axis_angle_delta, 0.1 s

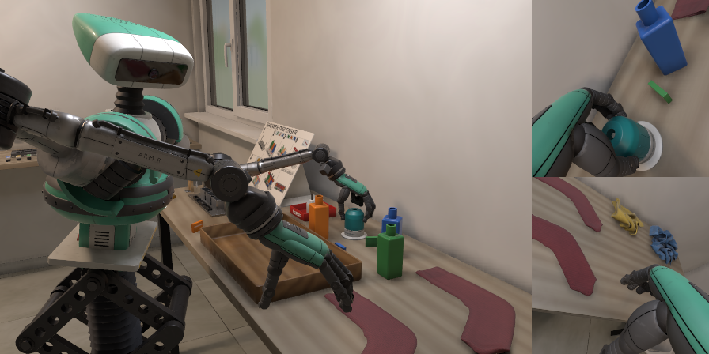R 383 -461 196, 0 0 -100, 100 0 0, 96, tips 15 -12 123, 21 106 124, 4 106 125, -13 107 122, -28 104 102. L 644 279 63, 0 1 -100, -96 27 0, 51, tips 15 -13 124, 24 -78 125, 6 -80 125, -10 -41 57, -22 -41 51. Base. Camera 292 -1121 556, 6 97 -25, 100 -6 -2

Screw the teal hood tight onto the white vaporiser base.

right position: 0.2 0.1 0.0; rotation: -0.61 0.79 -0.09 0.1
left position: -0.2 0.3 -1.1; rotation: -0.01 0.02 -1.00 28.0; gripper: 3.6; thumb: 0.2 -3.4 -0.8; index: -0.2 1.7 -0.3; middle: 0.0 1.7 -0.4; ring: 0.0 -0.2 -0.1; little: 0.0 -0.1 -0.1
base: 0.0 0.0 0.0
